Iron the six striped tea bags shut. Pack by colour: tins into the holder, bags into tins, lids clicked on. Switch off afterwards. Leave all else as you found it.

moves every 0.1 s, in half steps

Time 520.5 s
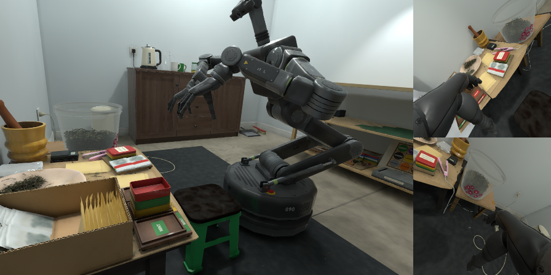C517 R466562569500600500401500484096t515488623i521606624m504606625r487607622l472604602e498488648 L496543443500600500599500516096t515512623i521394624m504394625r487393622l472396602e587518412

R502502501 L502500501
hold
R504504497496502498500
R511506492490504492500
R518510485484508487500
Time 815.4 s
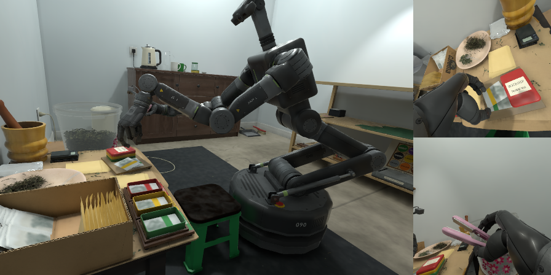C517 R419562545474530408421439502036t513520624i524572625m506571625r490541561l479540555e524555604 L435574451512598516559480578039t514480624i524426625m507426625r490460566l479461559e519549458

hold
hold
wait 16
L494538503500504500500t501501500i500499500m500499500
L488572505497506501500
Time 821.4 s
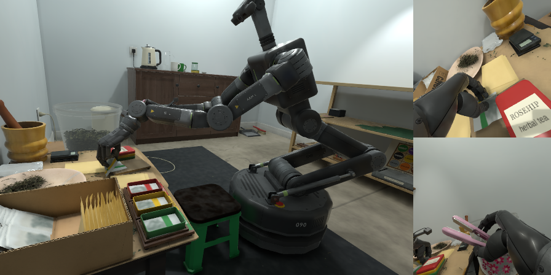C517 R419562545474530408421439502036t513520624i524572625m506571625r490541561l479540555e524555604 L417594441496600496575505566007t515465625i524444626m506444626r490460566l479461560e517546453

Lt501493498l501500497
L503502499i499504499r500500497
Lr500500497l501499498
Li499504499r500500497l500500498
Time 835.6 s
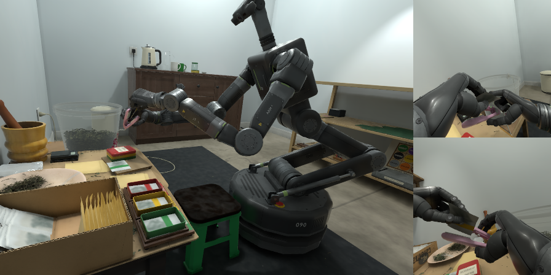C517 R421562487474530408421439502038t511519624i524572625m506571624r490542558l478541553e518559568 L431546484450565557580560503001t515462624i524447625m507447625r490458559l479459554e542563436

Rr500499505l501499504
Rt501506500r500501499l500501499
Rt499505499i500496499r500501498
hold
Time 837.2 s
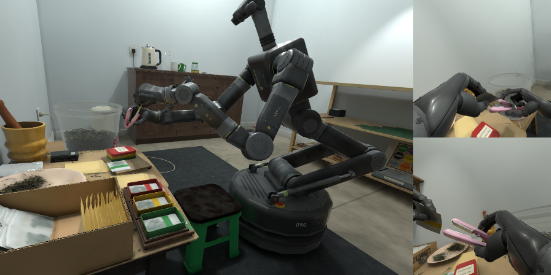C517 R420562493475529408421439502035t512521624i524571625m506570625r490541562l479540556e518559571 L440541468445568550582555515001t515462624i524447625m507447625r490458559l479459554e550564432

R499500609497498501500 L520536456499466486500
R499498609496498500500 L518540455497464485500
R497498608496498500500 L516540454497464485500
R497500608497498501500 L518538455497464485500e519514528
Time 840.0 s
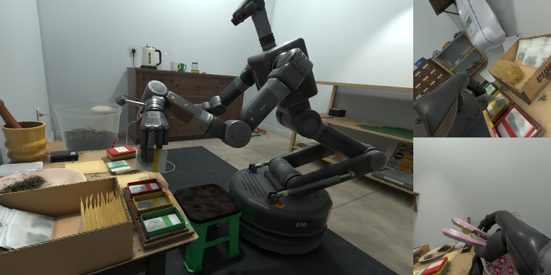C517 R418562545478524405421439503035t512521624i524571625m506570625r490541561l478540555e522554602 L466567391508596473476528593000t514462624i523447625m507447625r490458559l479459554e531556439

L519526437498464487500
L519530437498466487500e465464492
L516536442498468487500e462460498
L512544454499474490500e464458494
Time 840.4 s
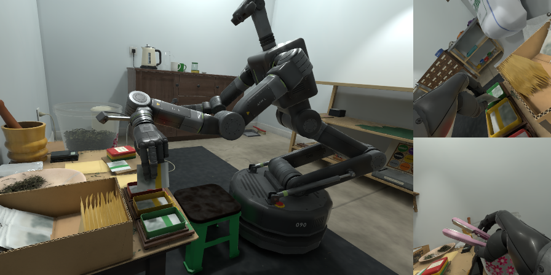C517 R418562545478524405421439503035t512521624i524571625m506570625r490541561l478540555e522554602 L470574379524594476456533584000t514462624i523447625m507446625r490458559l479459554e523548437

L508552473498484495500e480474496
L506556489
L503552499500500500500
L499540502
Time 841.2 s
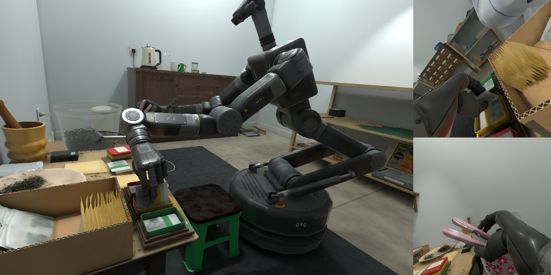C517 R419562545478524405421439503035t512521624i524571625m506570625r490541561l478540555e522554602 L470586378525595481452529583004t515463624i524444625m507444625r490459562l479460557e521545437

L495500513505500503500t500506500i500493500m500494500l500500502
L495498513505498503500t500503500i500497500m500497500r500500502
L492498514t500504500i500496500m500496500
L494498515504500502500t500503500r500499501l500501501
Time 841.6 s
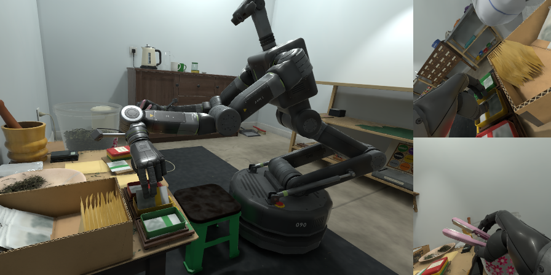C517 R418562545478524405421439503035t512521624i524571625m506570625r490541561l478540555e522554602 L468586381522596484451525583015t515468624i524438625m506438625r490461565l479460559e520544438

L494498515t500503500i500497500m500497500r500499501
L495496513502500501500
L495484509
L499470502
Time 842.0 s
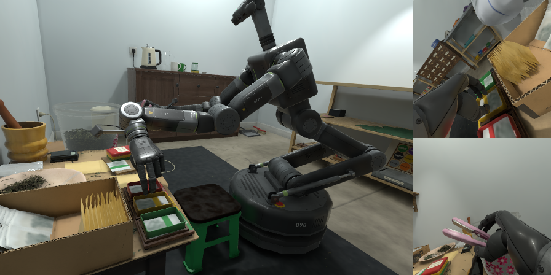C517 R418562545478524405421439503035t512521624i524571625m506570625r490541561l478540555e522554602 L467583384522596485451524584020t515470624i524436625m506436625r490460566l478461559e519544439

L502468501
L503478499
hold
L501498498
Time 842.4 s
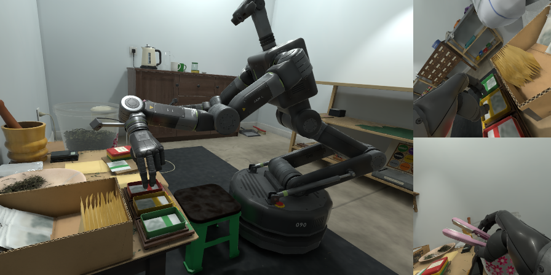C517 R418562545478524405421439503035t512521624i524571625m506570625r490541561l478540555e522554602 L467579384522596485451524584020t515470624i524436625m506436625r490460566l478461559e519544439

hold
hold
L502500501
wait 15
L497470510504506502500
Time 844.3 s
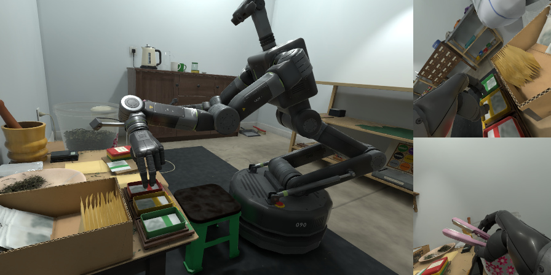C517 R418562545478524405421439503035t512521624i524571625m506570625r490541561l478540555e522554602 L467579384522596485451524584020t515470624i524436625m506436625r490460566l478461559e519544439

L491444520506514501500t500504500i500497500m500497500
L483448532509524500500t500509500i500491500m500491500
L479474539510530499500t500509500i500491500m500491500
L475492546512534500500
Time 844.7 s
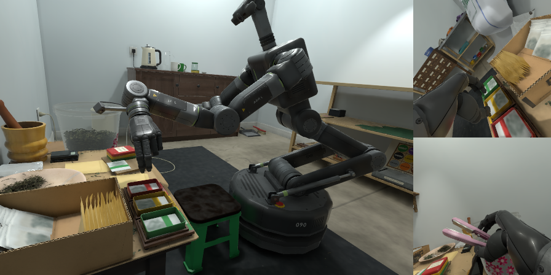C517 R418562545478524405421439503035t512521624i524571625m506570625r490541561l478540555e522554602 L463570390520597488464518592034t515477624i524429625m506428625r490460566l478461559e519545441

L475498550511536501500
L472500551511536501500
L472504551513536501500
L472504551513536501500
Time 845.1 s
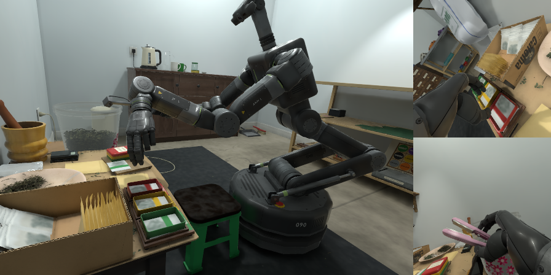C517 R418562545478524405421439503035t512521624i524571625m506570625r490541561l478540555e522554602 L457570401516598492490510599039t514480624i524426625m506426625r490460566l478461559e521548446

L472502551512534502500
L471500553512534502500
L471502553513536501500
L471502553513536501500
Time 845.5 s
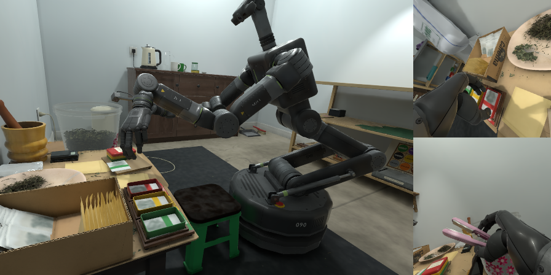C517 R418562545478524405421439503035t512521624i524571625m506570625r490541561l478540555e522554602 L450570412514599497516501599039t514480624i524426625m506426625r490460566l478461559e521550450

L471502553513536501500
L471500553512536502500
L470500554512536502500
L470500554512536502500
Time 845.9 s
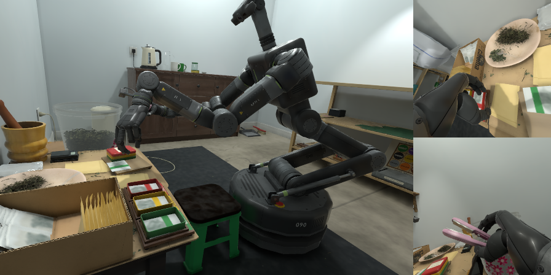C517 R418562545478524405421439503035t512521624i524571625m506570625r490541561l478540555e522554602 L443570423514599503542492590039t514480624i524426625m506426625r490460566l478461559e520550454

L468502553513536501500
L469506556512536500500
L469510556511534501500e491492504
L465514559512534502500e490490492
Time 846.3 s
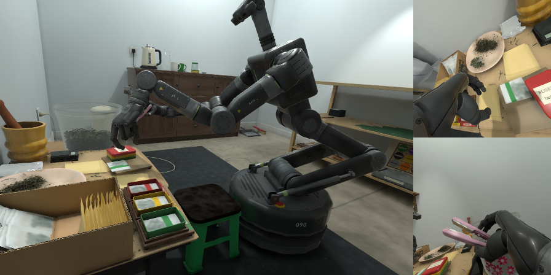C517 R418562545478524405421439503035t512521624i524571625m506570625r490541561l478540555e522554602 L436571436515599507565485575039t514480624i524426625m506426625r490460566l478461559e519548456

L466518557512534502500e491488484
L474516547511528501500e493488480
L483512532508518502500e493490480
L492506514
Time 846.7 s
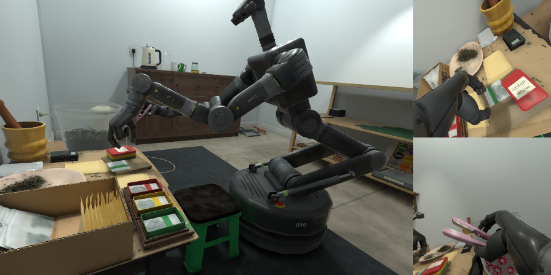C517 R418562545478524405421439503035t512521624i524571625m506570625r490541561l478540555e522554602 L430574446516598511578480559039t514480624i524426625m506426625r490460566l478461559e517546453

L499502502502502501500
hold
hold
hold
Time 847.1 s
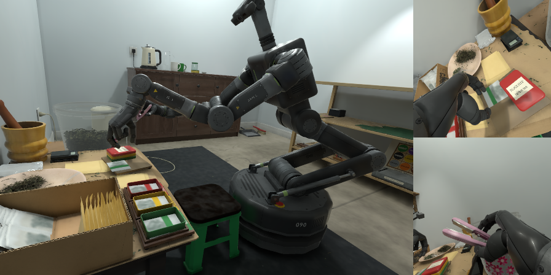C517 R418562545478524405421439503035t512521624i524571625m506570625r490541561l478540555e522554602 L430574446516598512579480558039t514480624i524426625m506426625r490460566l478461559e517546452

hold
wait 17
L496538507e504502489
L493574512e509508489
L495582509
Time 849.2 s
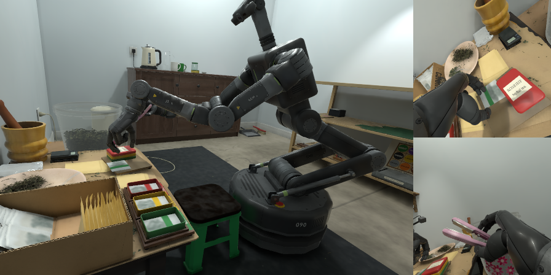C517 R418562545478524405421439503035t512521624i524571625m506570625r490541561l478540555e522554602 L429582447516598511579480558039t514480624i524426625m506426625r490460566l478461559e518546451

L494562506
L498544504
L502534501
L502518501
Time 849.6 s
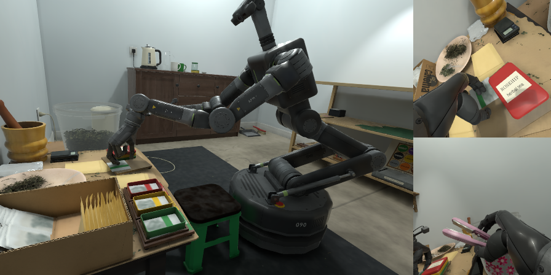C517 R418562545478524405421439503035t512521624i524571625m506570625r490541561l478540555e522554602 L428592448516598512579480558039t514480624i524426625m506426625r490460566l478461559e519548452

L500506500
L497506494498494504500
L491506488496490507500
L489506487493488508500i500498501
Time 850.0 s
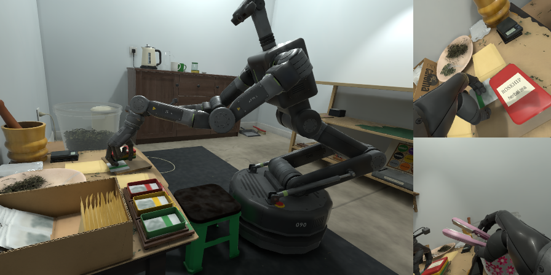C517 R419562545478524405421439503035t512521624i524571625m506570625r490541561l478540555e522554602 L427593448514598511578482561038t514480624i523428625m506427625r490460566l478461559e519548452

L489504487492488510500
L489504491488492514500
L487502495483498518500t501502501i501495501m500497501
L486502501486500517500m500498500
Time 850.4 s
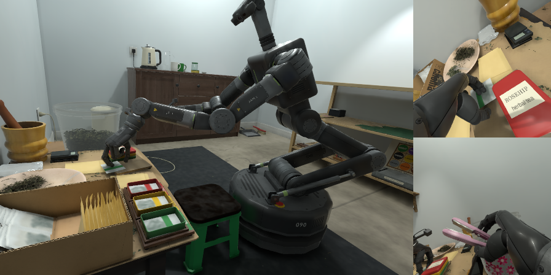C517 R418562545478524405421439503035t512521624i524571625m506570625r490541561l478540555e522554602 L423594445503600502575496566039t515480624i524426626m506426625r490460566l478461559e520549453

L486504501491500511500t500501500m500499500
L489506499500500500500i500501500
L493508496507500492500t500497500i499504499m500503500
L495504497507500492500t500495500i499505499m500502500
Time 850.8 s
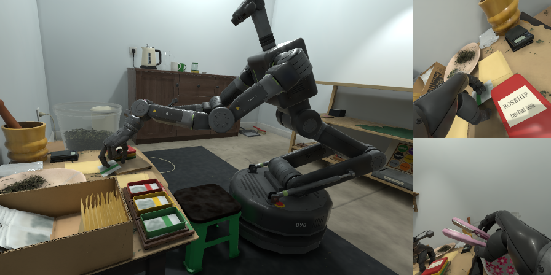C517 R418562545478524405421439503035t512521624i524571625m506570625r490541561l478540555e522554602 L421595445501600501575498566041t515481624i524424626m506425625r490460566l478461559e518547453

L497502496505500496500t500498500i500504499m500502500
L497502496t500499500i500502500
L497502496t500496499i500503499m500503499r500500498l501500499
L497502496t500496500i500504500m500505500r500500501l501500500
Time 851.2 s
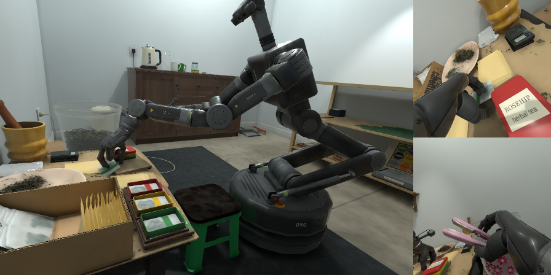C517 R418562545478524405421439503035t512521624i524571625m506570625r490541561l478540555e522554602 L420595444503600503575496566035t515478624i524428625m506428625r490460565l479461559e516545453

L497502494t500496500i500504500r500500501
L497500494501500498500t500497501m500504501l500500501
L497502496t500496500i500504500m500505500
L497502496t500495500i500504500m500505500
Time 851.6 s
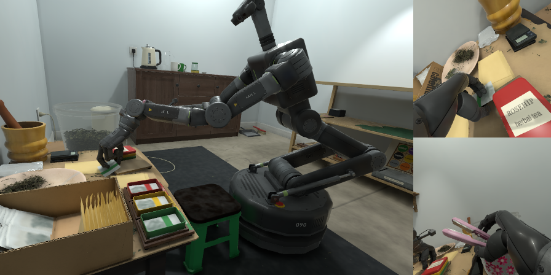C517 R418562545478524405421439503035t512521624i524571625m506570625r490541561l478540555e522554602 L419595443504600504575495566027t515474625i524432625m506433625r490460566l479461560e515543453

L497502496t500494500i500504500m500505500
L496500495499500502500i500504500m500505500
L497500496t500495500i500504500m500505500
L497500496497500505500t500494499i500504500
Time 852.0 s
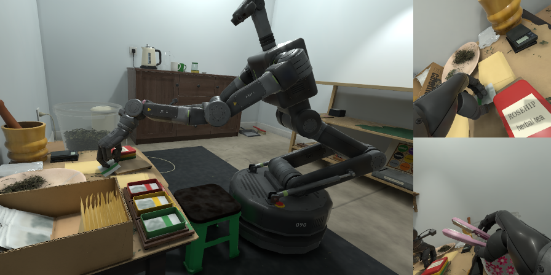C517 R418562545478524405421439503035t512521624i524571625m506570625r490541561l478540555e522554602 L418595442503600503575495566016t515470625i524437625m506439626r490460566l479461560e514542453

L497498496493500508500t500493499i500504500m500505499
L499498497490500510500i500505500m500504500
L499498497491500511500t500496500i500505500
L501500498493500508500t500497499i500502499m500501499r500500499
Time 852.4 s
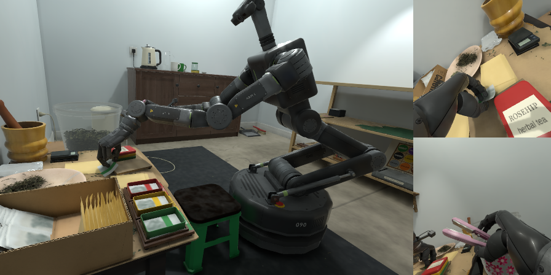C517 R418562545478524405421439503035t512521624i524571625m506570625r490541561l478540555e522554602 L417594441497600497575504566006t515464624i524442626m506444626r490460566l479461560e517545453

Lt501494498i499503499m500503498r500500497l500500497
Lt501494498m500504499
Lr500500497
Lr500500497l501500498
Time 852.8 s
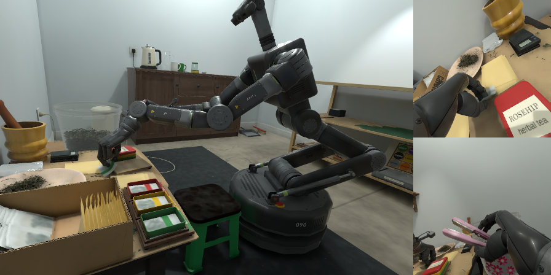C517 R418562545478524405421439503035t512521624i524571625m506570625r490541561l478540555e522554602 L417594441496600496575506566001t515461623i523444625m507446625r490460563l479461557e517546453

Ll501499498
Lr500499497l500499498
Ll500499498
hold
Lr499499499
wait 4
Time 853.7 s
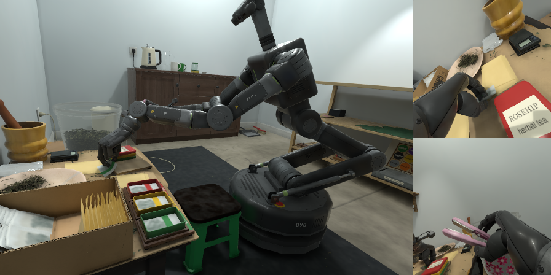C517 R418562545478524405421439503035t512521624i524571625m506570625r490541561l478540555e522554602 L417594441496600496575506566001t515461623i523444625m507446625r490459559l479459554e517546453

L502478501503502504500
L502456501504506505500
L505442503505510507500
L512438507507514513500e522518469
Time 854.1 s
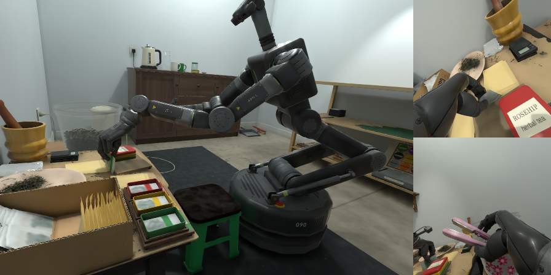C517 R418562545478524405421439503035t512521624i524571625m506570625r490541561l478540555e522554602 L417586442492600498577507563000t516460623i523444625m507446625r490459559l479459554e519548451

L517432514509518516500e532520447
L523426520512524520500e533518436
L528426524513526521500e535518444
R503500495 L527428526513526521500e532516458
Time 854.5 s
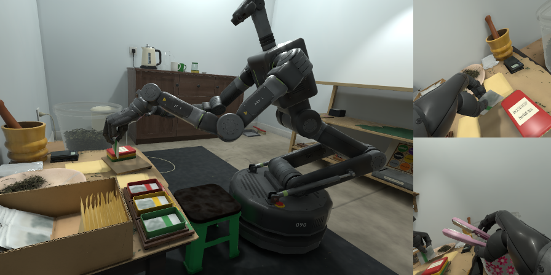C517 R418562545478524405421439503035t512521624i524571625m506570625r490541561l478540555e522554602 L421571446478597508585515551000t516460623i523444625m507446625r490459559l479459554e527552439

R503500465 L525426525513528521500
R503502433 L527426526514528524500
R503500415 L528430527514526524500
R503500415 L529434530513526521500
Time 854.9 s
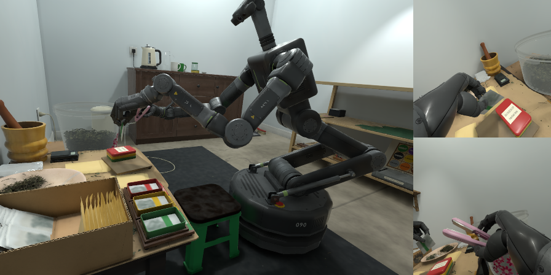C517 R419562533478524405421439503035t512521624i524572625m506570625r490541561l478540555e521556597 L426555453465591522590526536000t516460623i523444625m507446625r490459559l479459554e533555433

R503500415502500501500e493512450 L532442533513526521500
R503500415 L534448534513526523500
R502500417 L534458534513526521500
R502502417 L534462537513526521500
